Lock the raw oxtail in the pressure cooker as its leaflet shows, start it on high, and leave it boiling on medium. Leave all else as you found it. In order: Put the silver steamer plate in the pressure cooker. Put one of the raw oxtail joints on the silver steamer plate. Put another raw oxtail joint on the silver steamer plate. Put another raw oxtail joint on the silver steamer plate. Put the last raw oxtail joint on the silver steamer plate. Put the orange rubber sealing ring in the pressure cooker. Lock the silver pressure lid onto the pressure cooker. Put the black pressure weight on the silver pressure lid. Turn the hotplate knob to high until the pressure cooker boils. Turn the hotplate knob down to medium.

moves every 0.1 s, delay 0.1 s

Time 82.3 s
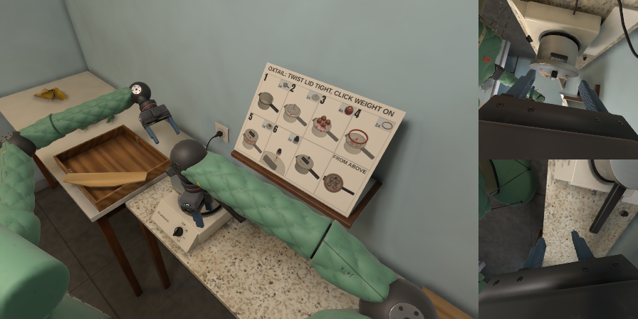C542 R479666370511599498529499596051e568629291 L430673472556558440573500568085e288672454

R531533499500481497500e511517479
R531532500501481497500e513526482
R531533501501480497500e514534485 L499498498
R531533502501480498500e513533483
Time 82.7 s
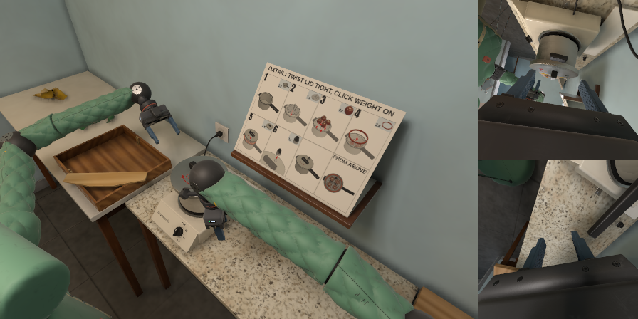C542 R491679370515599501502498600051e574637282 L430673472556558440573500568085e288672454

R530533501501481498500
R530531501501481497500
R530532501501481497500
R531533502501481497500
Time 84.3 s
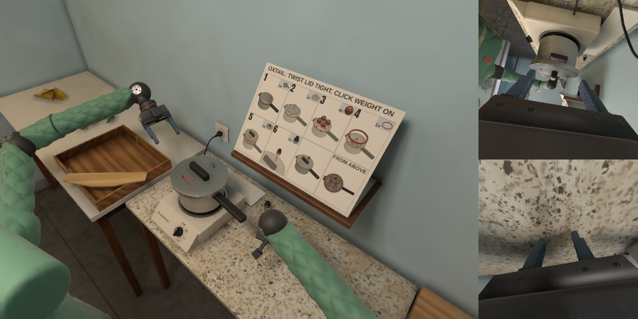C542 R534728389512596526410500543051e582672262 L430673472556558440573500568085e288673454

R496499556503481499500
R496499556503481500500
R497499554503482500500e492504548
R497500549503483499500
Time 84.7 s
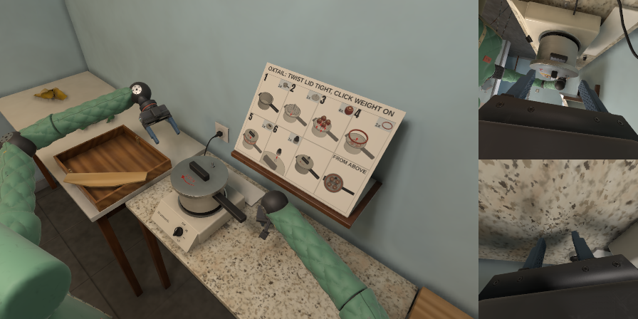C542 R533729413504595531401499516051e581674280 L430673472556558440573500568085e288673454

R497499538503487499500
R498499524502492500500
R500497510501497500500
hold
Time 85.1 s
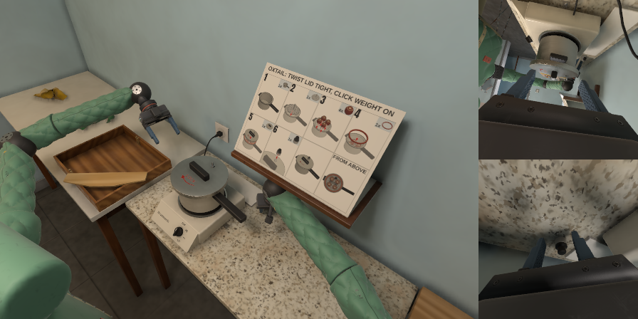C542 R532730430499594534400500497051e578675293 L430673472556558440573500568085e288673454

hold
hold
hold
hold
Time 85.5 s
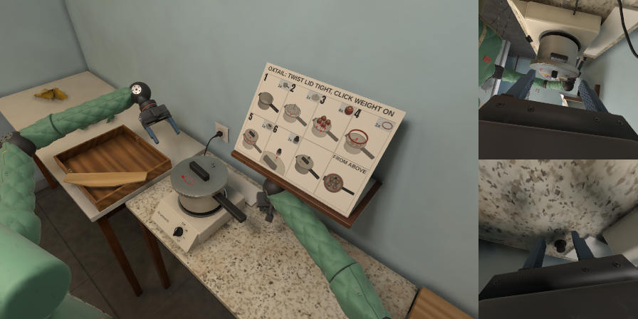C542 R532729431499594534400500496051e578675294 L430673472556558440573500568085e288672454

L501498499
hold
hold
hold
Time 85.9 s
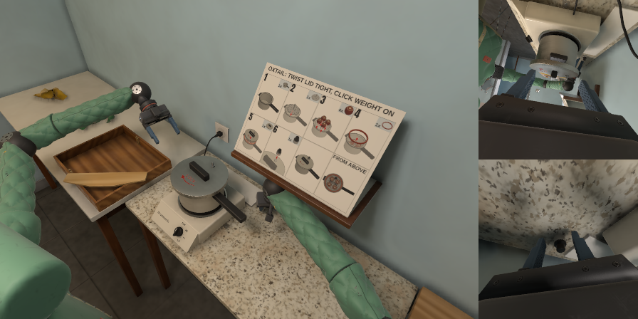C542 R531729431499594534400500496051e578675294 L430673472556558440573500568085e288672454

hold
hold
hold
hold
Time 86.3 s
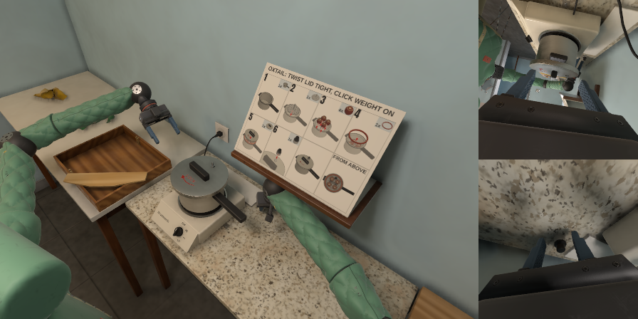C542 R531729431499594534400500496051e578675294 L430673472556558440573500568085e288672454

hold
hold
hold
hold
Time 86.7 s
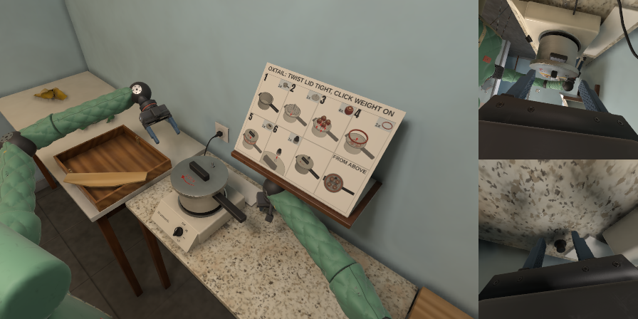C542 R532729431499594534400500496051e578675294 L430673472556558440573500568085e288672454

hold
hold
hold
hold
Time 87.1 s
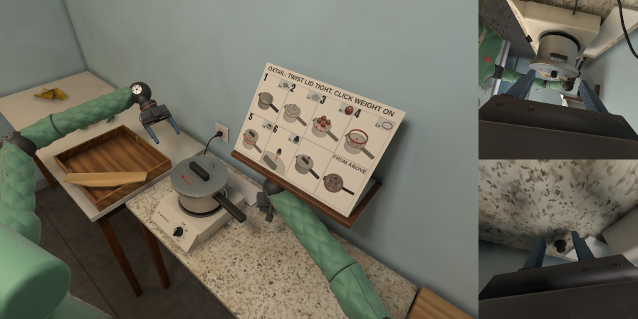C542 R532729431499594534400500496051e578675294 L430673472556558440573500568085e288672454

hold
hold
hold
hold
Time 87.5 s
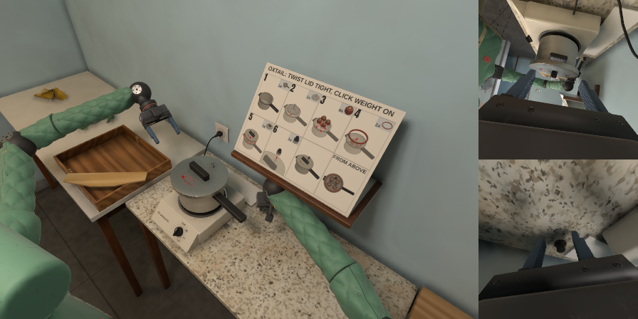C542 R532729431499594534400500496051e578675294 L430673472556558440573500568085e288672454

hold
hold
hold
hold
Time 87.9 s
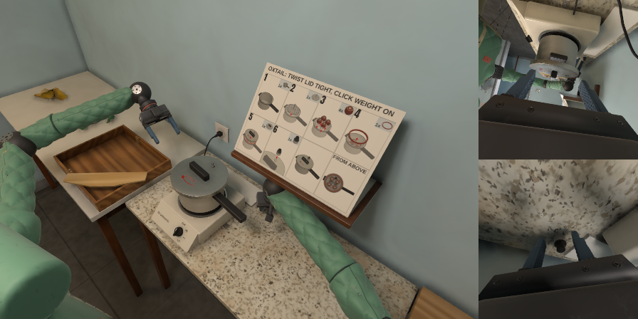C542 R532729431499594534400500496051e578675294 L430673472556558440573500568085e288672454

hold
R500499498
R500500496
R501500493
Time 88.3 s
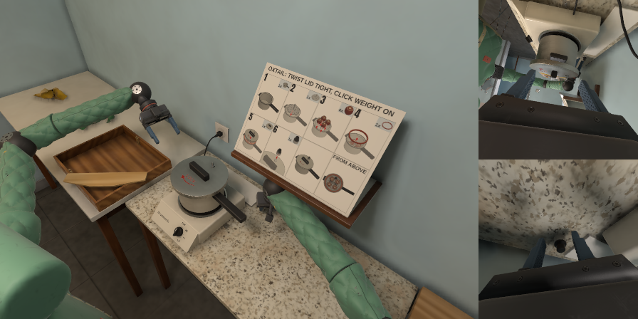C542 R531729431499594534400500496051e578675294 L430673472556558440573500568085e288672454

R501500493 L501499498
R501500498
R500500506
R499498515
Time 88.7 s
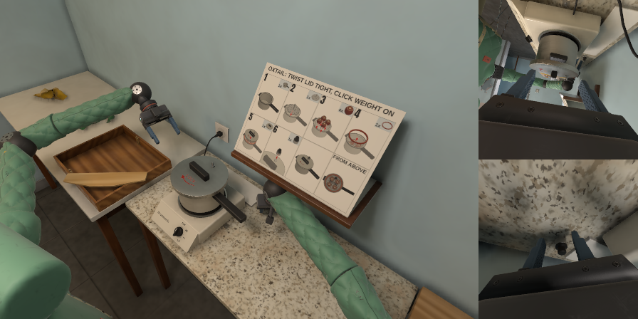C542 R532730429499594534400500496051e578675292 L430673472556558440573500568085e288673454

R499496521
R499496518
R500497511
hold
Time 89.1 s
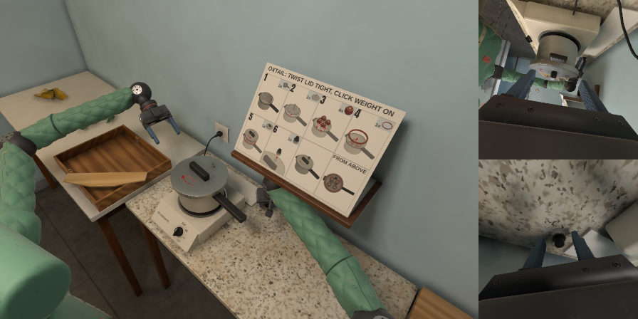C542 R531729437499594534400500496051e577675299 L430673472556558440573500568085e288673454

R500498500 L500497498
R500498499500499500460
R500498499500499500460
R500499499500500500460
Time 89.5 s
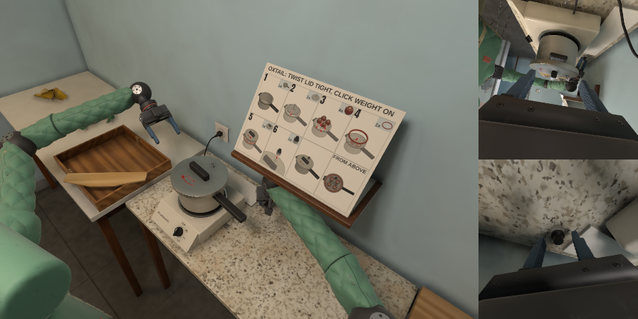C542 R531729438498594534400500496051e576675300 L430673472556558440573500568085e288672454

R500499499501500500460
R500499499501500500476
hold
hold
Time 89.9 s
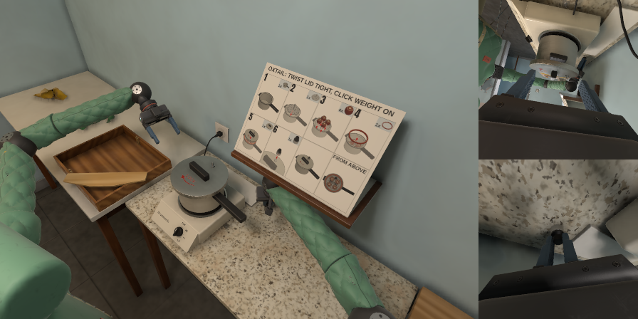C542 R531729438498594534400500495017e576676300 L430673472556558440573500568085e288673454

hold
hold
hold
hold
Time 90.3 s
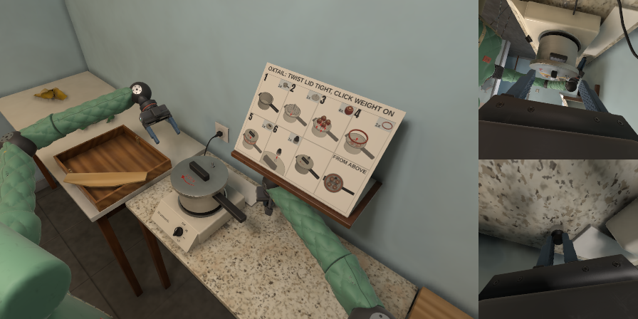C542 R531729438498594534400500495017e576676300 L430673472556558440573500568085e288672454

hold
hold
hold
hold
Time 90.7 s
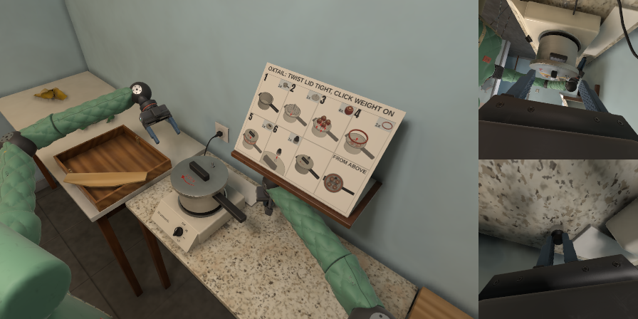C542 R531729438498594534400500495017e576676300 L430673472556558440573500568085e288673454

hold
hold
hold
hold
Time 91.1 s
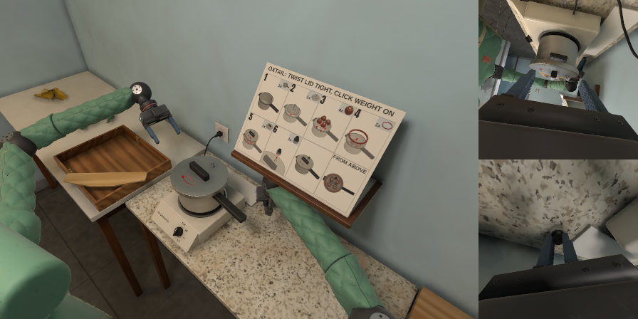C542 R531729438498594534400500495017e576676300 L430673472556558440573500568085e288673454

hold
hold
hold
hold
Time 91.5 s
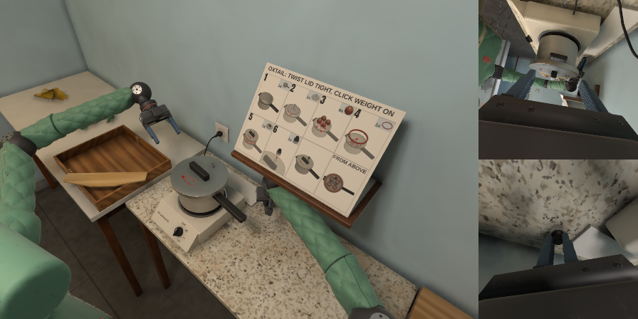C542 R531729438498594534400500495017e576676300 L430673472556558440573500568085e288672454

hold
hold
hold
hold
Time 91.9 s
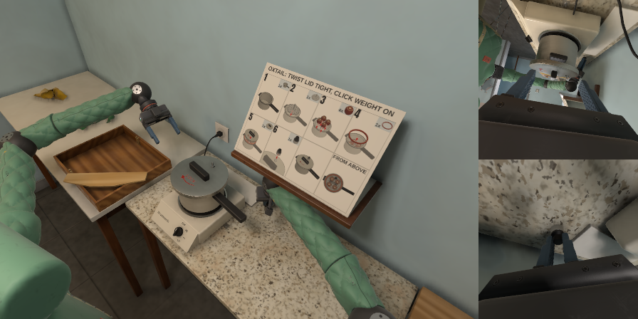C542 R531729438498594534400500495017e576676300 L430673472556558440573500568085e288672454

hold
hold
hold
hold
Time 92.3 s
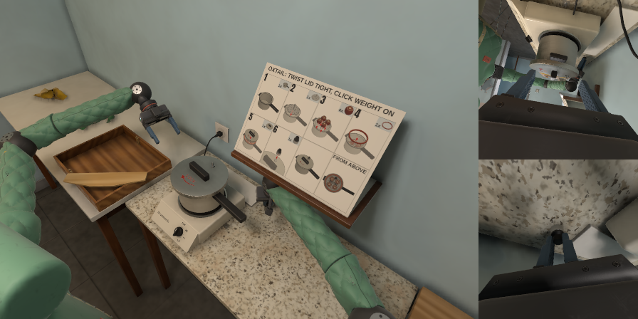C542 R531729438498594534400500495017e576676300 L430673472556558440573500568085e288672454

hold
hold
R500497492
R499495483500501500500
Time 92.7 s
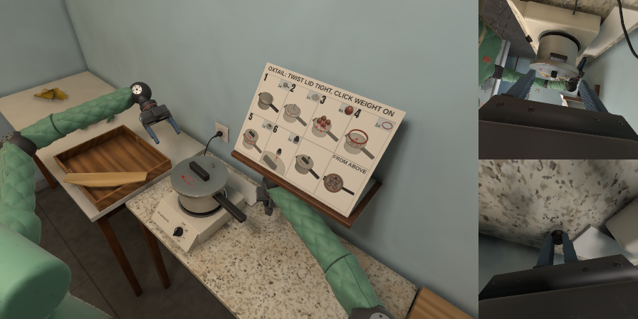C542 R531729438498594534400500495017e576676300 L430673472556558440573500568085e288672454

R497492468
R495489456500502500500e508496469
R495488448e508494463
R495487446499502500500
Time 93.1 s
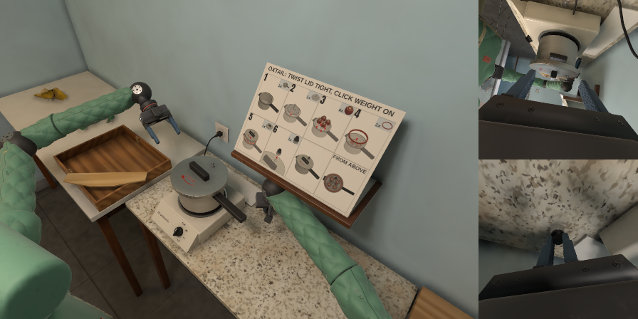C542 R530727426499594535400500497017e579674290 L431673472556558440573500568085e288672454

R495489445499502501500
R495488445500502501500
R494488443500502500500
R494487444499502500500e502496455
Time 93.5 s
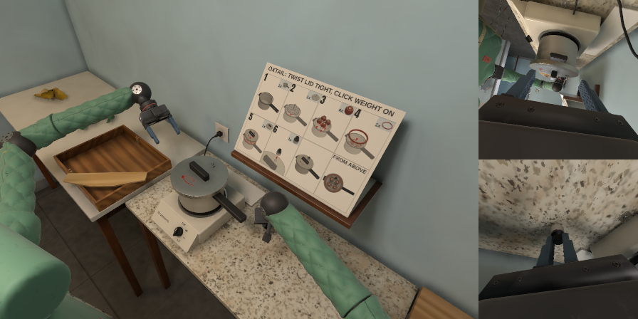C542 R528722404500594535400500500017e582672270 L430673472556558440573500568085e288673454

R494486449499502500500e500494460
R494483456499503501500
R493476466499503501500
R492469478499504500500
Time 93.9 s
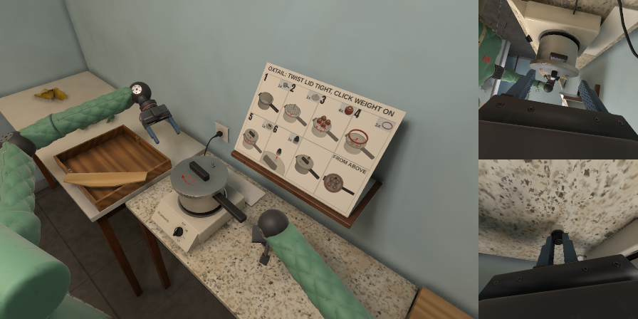C542 R526717383501594535400500504017e582670252 L430672472556558440573500568085e288672454

R490461494500505500500
R489455506500506500500e499479520
R488450513500506500500e498474528
R487449516500507500500e497472532
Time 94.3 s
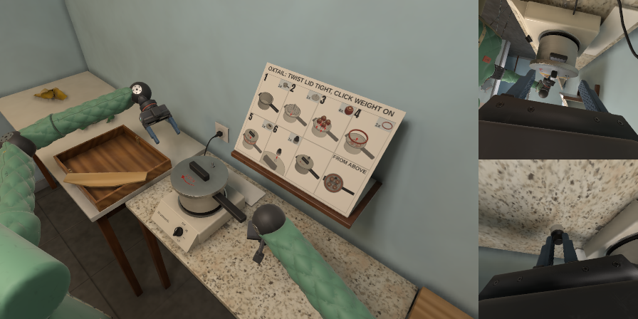C542 R522702379504594534401500511017e582664251 L430673472556558440573500568085e288673454

R488449517500507500500e495471533
R489449517500507500500
R488447517500507500500
R487448517501506500500
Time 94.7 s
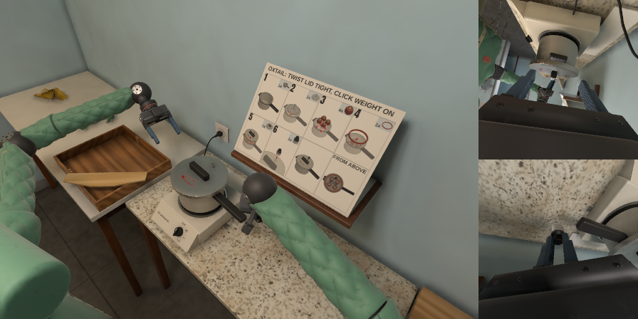C542 R517681387507594533402500521017e579651264 L430673472556558440573500568085e288673454

R487451518501506500500e489471532
R485454520500506500500e488471533
R481461523500505500500e486473538
R476471527501504500500e485479542
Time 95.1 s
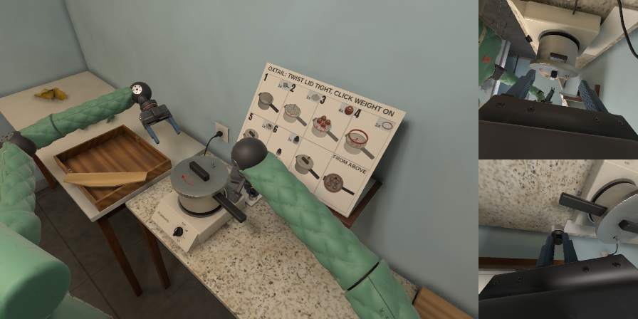C542 R511660395510594532404500529017e575638276 L430673472556558440573500568085e288672454

R471482532e484483546
R468490535500501500500e482487550
R465495537e480489551
R462498538e478491553
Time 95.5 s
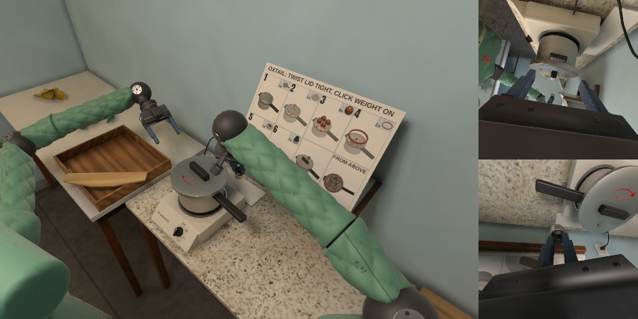C542 R500652409511594532406500533017e568629293 L430673472556558440573500568085e288672454

R462499539e476493552
R464500538e475495550
R467503537e475498547
R473508534
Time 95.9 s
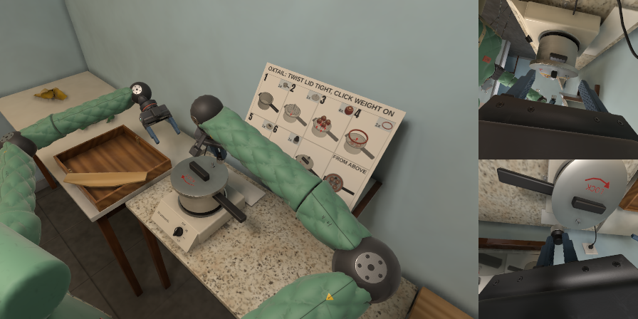C542 R484652426511594531406500533017e558624314 L430673472556558440573500568085e288673454

R481516530
R489522527501500500500
R496529523
R501530518
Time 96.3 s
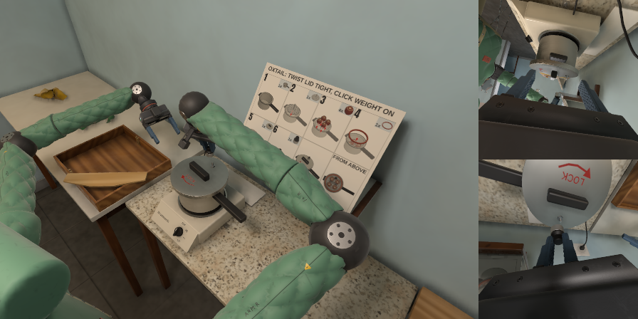C542 R475659440511594531406500533017e551626328 L430673472556558440573500568085e288673454

R504526513
R503515507
R501506502
hold
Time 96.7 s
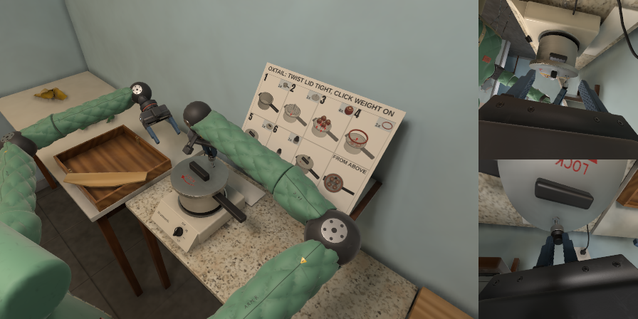C542 R476670446511594532406500533017e550632332 L431673472556558440573500568085e288673454

hold
hold
hold
hold
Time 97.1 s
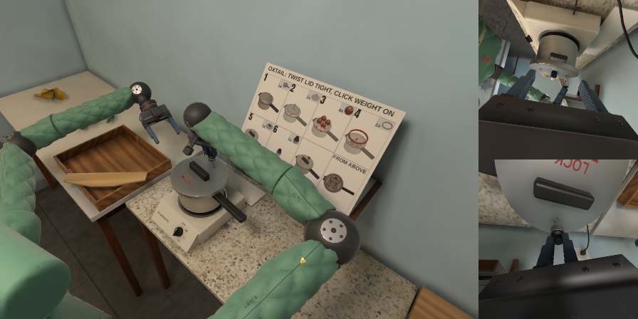C542 R476670446511594532406500533017e550632332 L430673472556558440573500568085e288673454

hold
hold
hold
hold
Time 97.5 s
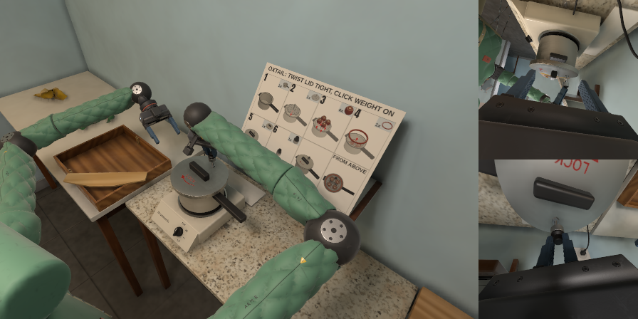C542 R476671446511594532406500533017e550632332 L430673472556558440573500568085e288673454

hold
hold
hold
hold
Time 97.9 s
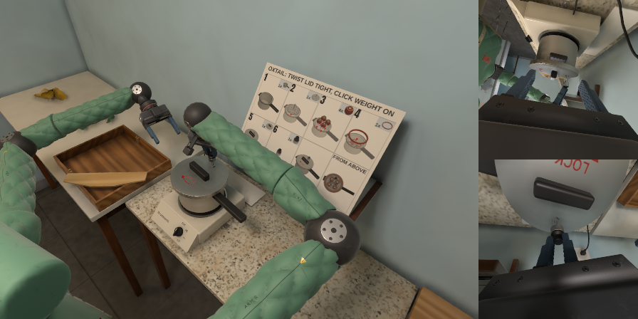C542 R476671446511594532406500533017e550632332 L430673472556558440573500568085e288673454

hold
hold
hold
hold
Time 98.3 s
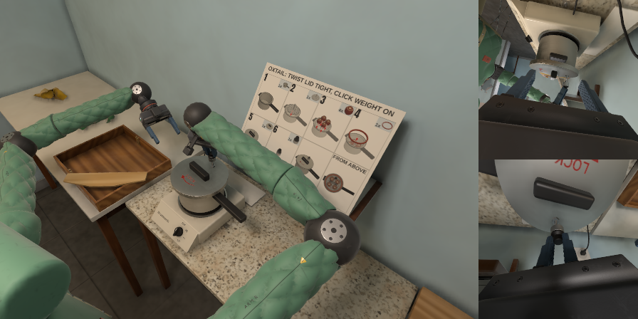C542 R476671446511594532406500533017e550632332 L430673472556558440573500568085e288673454

hold
hold
hold
hold
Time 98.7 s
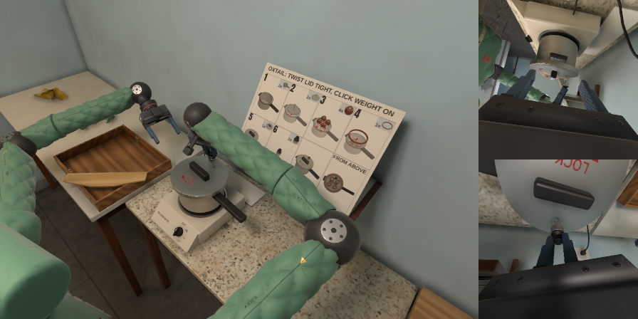C542 R476671446511594532406500533017e550632332 L430673472556558440573500568085e288673454

hold
hold
hold
hold
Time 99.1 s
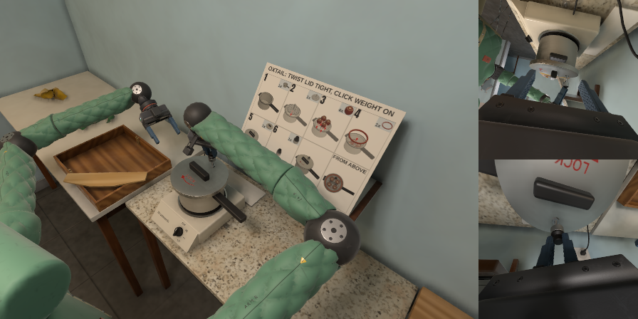C542 R476671446511594532406500533017e550632332 L430673472556558440573500568085e288673454

hold
hold
hold
hold
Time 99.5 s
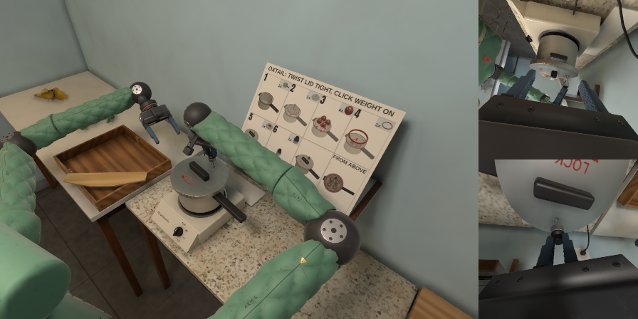C542 R476671446511594532406500533017e550632332 L430673472556558440573500568085e288673454

hold
hold
hold
hold
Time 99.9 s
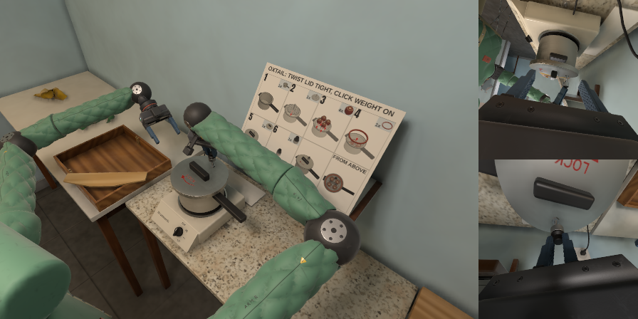C542 R476671446511594532406500533017e550632332 L430673472556558440573500568085e288673454

hold
hold
hold
hold
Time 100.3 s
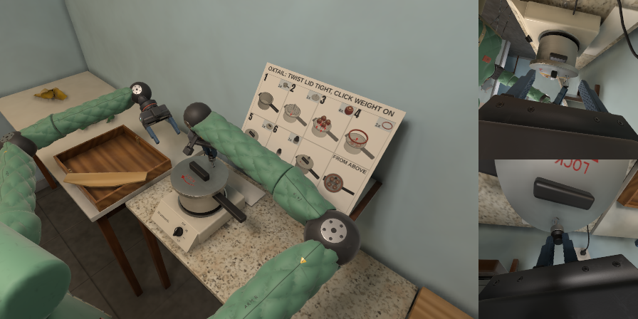C542 R476671446511594532406500533017e550632332 L430673472556558440573500568085e288673454

hold
hold
hold
hold
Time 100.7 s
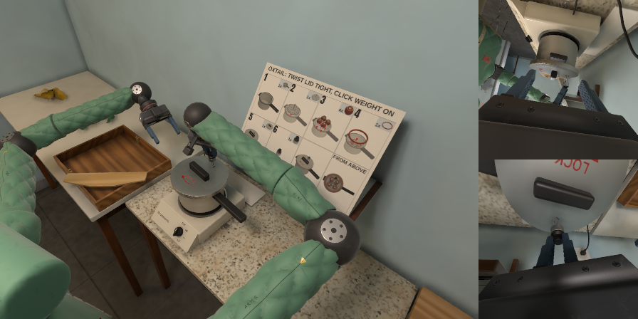C542 R476671446511594532406500533017e550632332 L430673472556558440573500568085e288673454

hold
hold
hold
hold
